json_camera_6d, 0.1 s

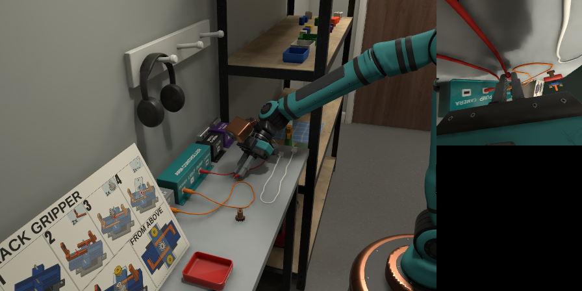R 71 85 1270, -53 83 -18, 70 31 -65, 10. Camera 682, -3 -89 -45
{"arm": {"position": [0.071, 0.085, 1.270], "rotation": [0.484, 0.469, 0.739, 0.695, 0.306, -0.650], "gripper": 0.010}}

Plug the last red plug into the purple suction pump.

{"arm": {"position": [0.072, 0.057, 1.267], "rotation": [0.484, 0.469, 0.739, 0.696, 0.307, -0.650], "gripper": 0.000}}
